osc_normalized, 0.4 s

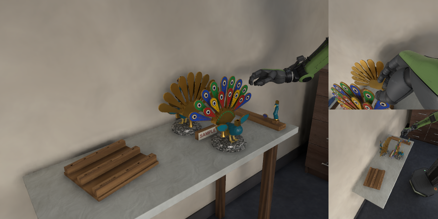R 310 -499 990, 66 71 -23, 74 -66 9, 17, tips 15 30 125, 24 62 125, 6 63 126, -10 40 66. Base. Camera 482 633 1317, 19 -91 -37, -98 -18 -6

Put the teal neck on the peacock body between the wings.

[-0.015, -0.014, 0.041, 0.006, -0.009, 0.027, 0.64, 0.000, 0.000, 0.000, 0.000, 0.000, 0.000, 0.000, 0.000, 0.000, 0.000, 0.000, 0.000, 0.000, 0.000, 0.000]
